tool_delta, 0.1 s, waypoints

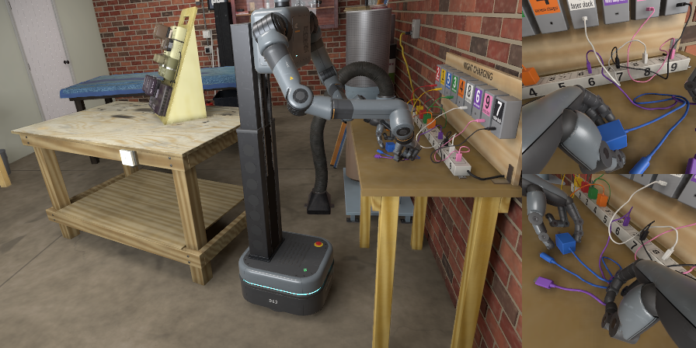R 488 554 1336, -21 94 27, 87 6 48, 0, tips 18 45 108, 25 57 109, 6 45 64, -14 43 56. L 508 551 1519, 3 87 -49, -100 5 3, 44, tips 16 -16 124, 26 -77 125, 6 -77 125, -13 -41 66. Base. Camera 1438, -3 39 92, 100 8 0

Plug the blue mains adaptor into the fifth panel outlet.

R500499500500500500501t502516489i499485490m500500500r500499501 L500500500499500501501t500500500i500500500m500500500r500500500 B500500500
